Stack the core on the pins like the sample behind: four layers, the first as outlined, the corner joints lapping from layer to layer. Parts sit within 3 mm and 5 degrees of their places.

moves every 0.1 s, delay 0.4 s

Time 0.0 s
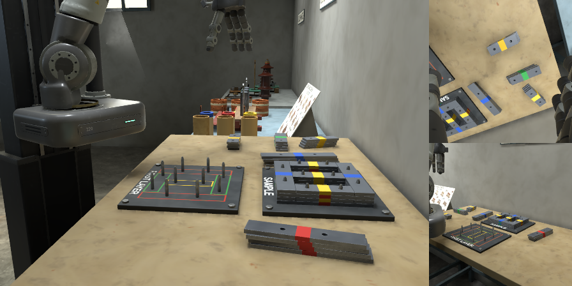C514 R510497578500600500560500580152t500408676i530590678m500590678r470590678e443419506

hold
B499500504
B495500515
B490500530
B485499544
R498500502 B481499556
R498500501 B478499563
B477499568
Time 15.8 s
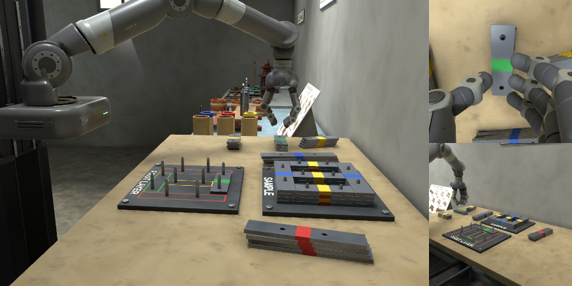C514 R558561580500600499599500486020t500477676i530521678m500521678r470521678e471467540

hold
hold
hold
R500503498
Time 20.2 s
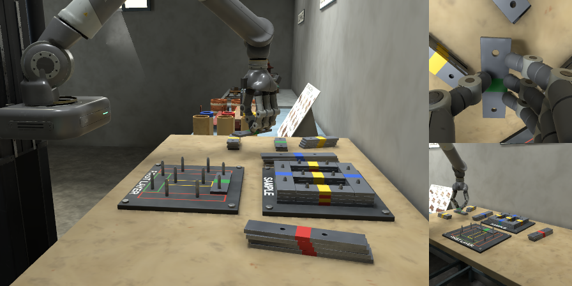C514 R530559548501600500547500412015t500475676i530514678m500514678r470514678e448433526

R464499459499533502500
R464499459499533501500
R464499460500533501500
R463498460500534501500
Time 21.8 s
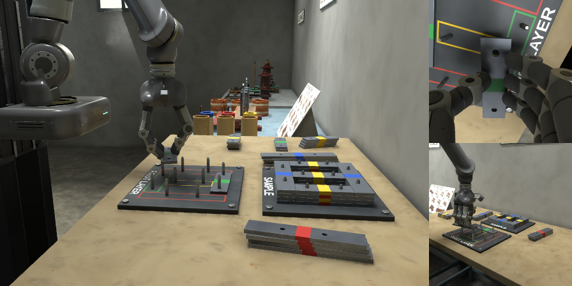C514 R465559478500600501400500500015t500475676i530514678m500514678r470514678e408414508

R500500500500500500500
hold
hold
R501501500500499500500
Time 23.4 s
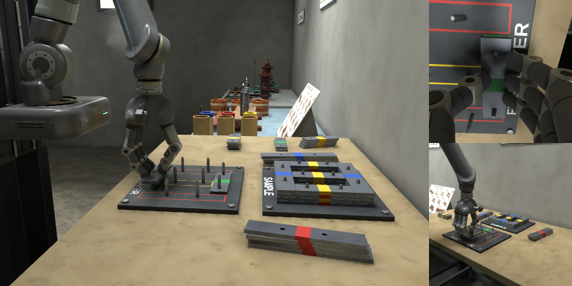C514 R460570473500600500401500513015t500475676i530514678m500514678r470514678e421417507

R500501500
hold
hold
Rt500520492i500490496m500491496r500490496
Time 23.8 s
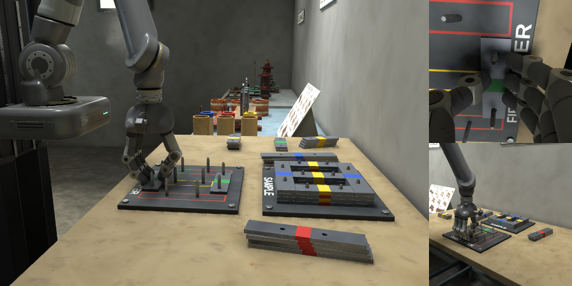C514 R460573473500600500401500513015t500475676i530514678m500514678r470514678e424418507

Rt500513496i500497498m500497498r500497498
R499500500t500505499i500505500m500504500r500504500
R499499500t500502500i500507500m500507500r500507500
R499494500i500507500m500507500r500507500
R498487500m500505500r500505500
R499478500i500502500m500502500r500502500
R501472500500499500500
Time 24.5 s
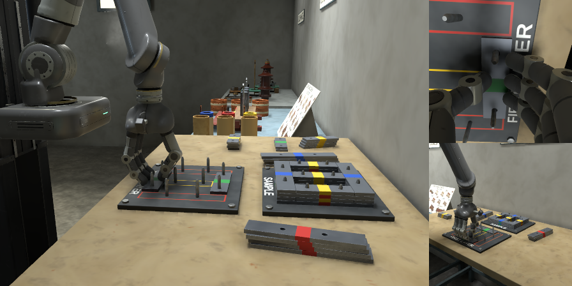C514 R461573473500600500401500513017t500476676i530517678m500517678r470517678e424418507

R505476496500497500500
R511484490500495501500
R520493482500490501500
R528498475500486500500
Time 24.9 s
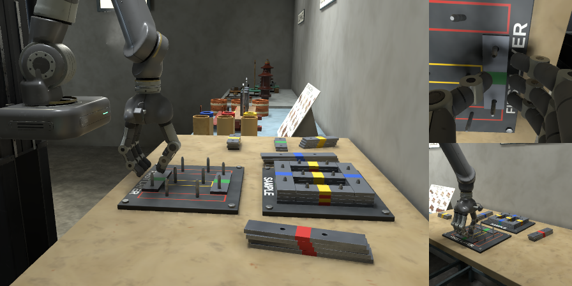C514 R460564473500600500401500512021t500477676i530521678m500521678r470521678e413415508

R535500467500482500500
R541500462500479500500
R543501460500478500500
R543500460500477499500
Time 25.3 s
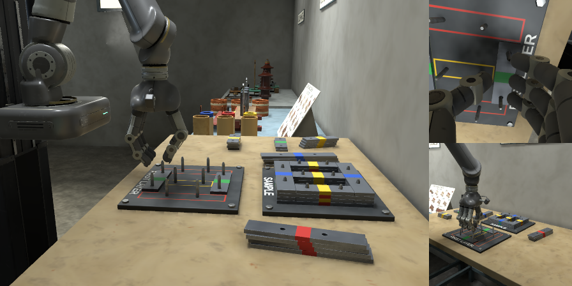C514 R468560465500600500400500498021t500477676i530521678m500521678r470521678e418416507

R543500460500477499500
R543500460500477499500
R543500460500477499500
R543499460499477499500e523525470
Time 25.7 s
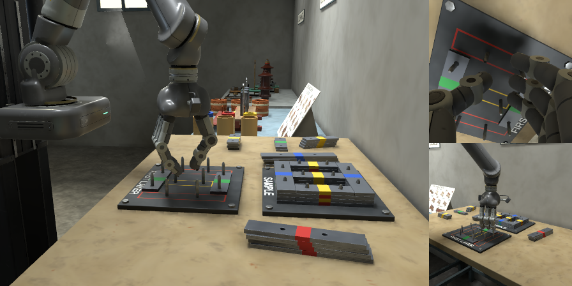C514 R487560448499600500406499465021t500477676i530521678m500521678r470521678e435424499

R543500460499478499500
R543500460500478498500
R542500461500478498500
R541499462499479499500
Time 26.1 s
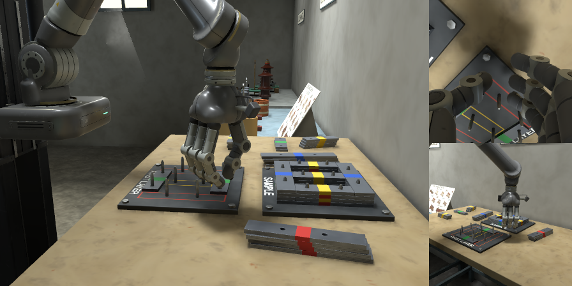C514 R506560430499600501425499434021t500477676i530521678m500521678r470521678e448436487

R537500467499481499500
R532500472499483499500
R523499478499487499500
R515500485500492499500
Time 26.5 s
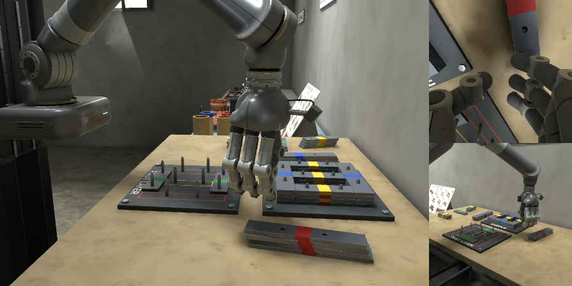C514 R524560412499600501450500413021t500477676i530521678m500521678r470521678e457452473

R508502493500496499500
R503503498
hold
hold
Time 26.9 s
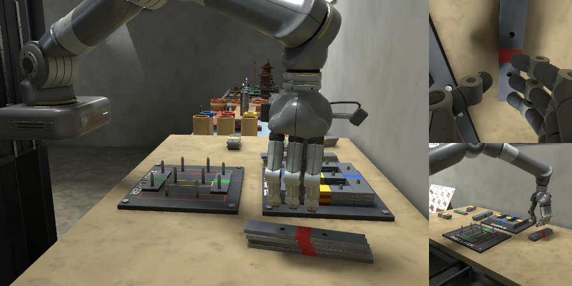C514 R534560402499600501469500405021t500477676i530521678m500521678r470521678e462466464

hold
hold
R501503494
R502506489
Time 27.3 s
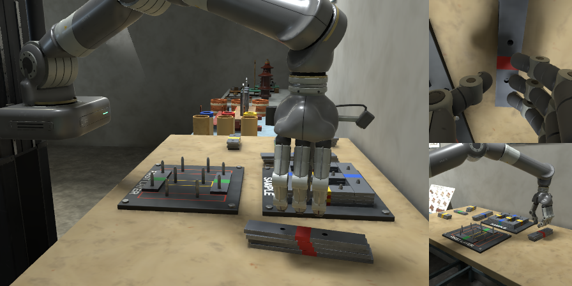C514 R535561402500600500470500405021t500477676i530521678m500521678r470521678e463467464

R501515489
R501522493
R501521497
R500515499
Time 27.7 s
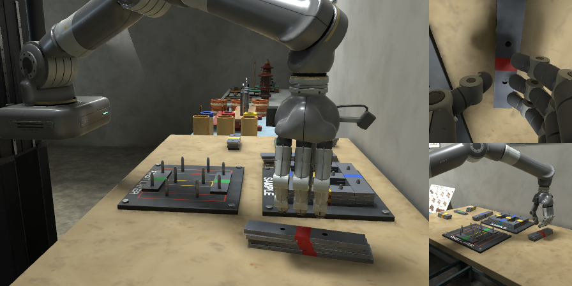C514 R536562399500600500470500405021t500477676i530521678m500521678r470521678e463470462

R499507500
R499502500
hold
Rt500499500
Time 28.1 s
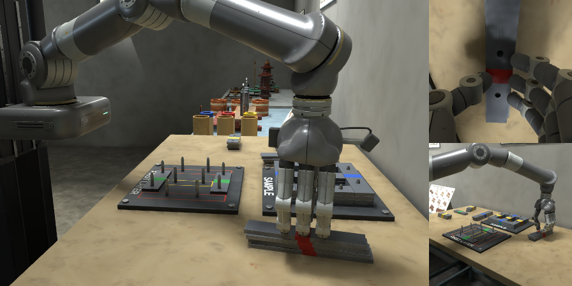C514 R536570397500600500470500405021t500477676i530521678m500521678r470521678e464475460

Rt500504500i500496500m500496500r500496500
Rt500505500i500495500r500495500
Ri500495500m500496500r500495500
Rt500502500i500494500m500495500r500494500
Rt500500499i500494500m500500501r500494500
Rt500502499i500499499m500499499r500499499
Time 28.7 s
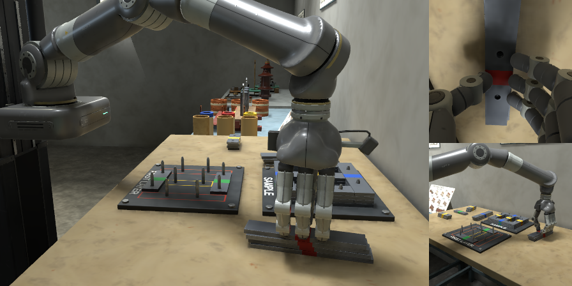C514 R536570397500600500470500405016t500479676i530520678m500519678r470519678e464475460

Rt500510497i500496498m500496499r500496498
Rt500518493i500492496m500492497r500492496
Rt500523490i500488495m500489496r500488495
hold
hold
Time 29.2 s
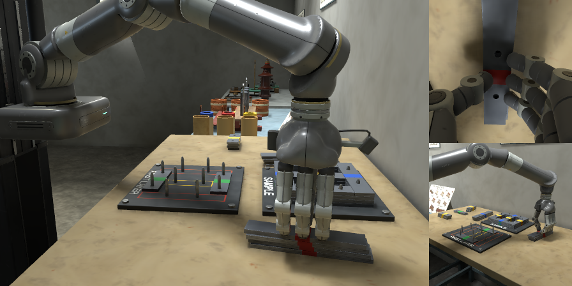C514 R536570397500600500470500405016t500478676i530517678m500517678r470517678e464475460

R500497501
R500490501
R499477501
R497469503
R490473509
R482484517500499500500
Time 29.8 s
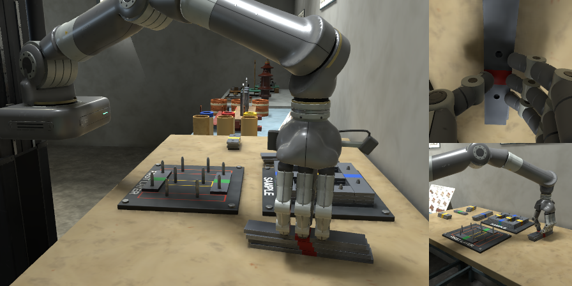C514 R536570397500600500470500405015t500479676i530518678m500518678r470518678e464475460

R475492524500497500500
R469496529500497500500
R464498533500497500500
R460497537500496501500
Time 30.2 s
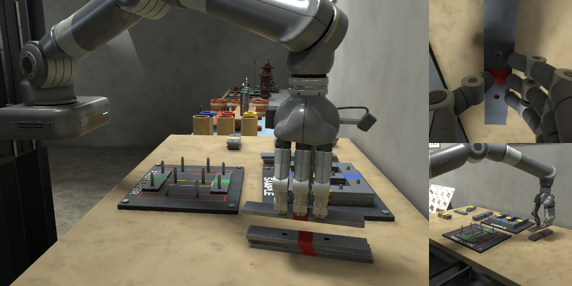C514 R533560400500600500470500405015t500479676i530518678m500518678r470518678e461463465

R457497540501496501500
R455498541501496501500
R455499541501496501500
R456498541500496501500
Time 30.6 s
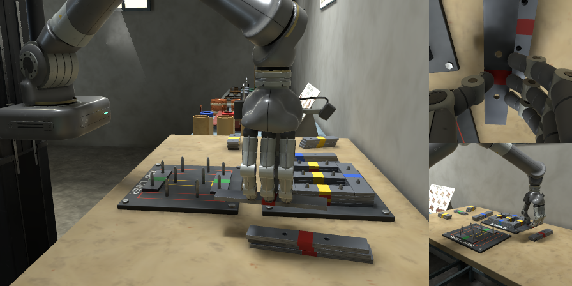C514 R519559413501600499475500403015t500479676i530518678m500518678r470518678e451444475

R457498540501496501500
R459498537501496501500
R466499530501497501500
R475499523501498501500
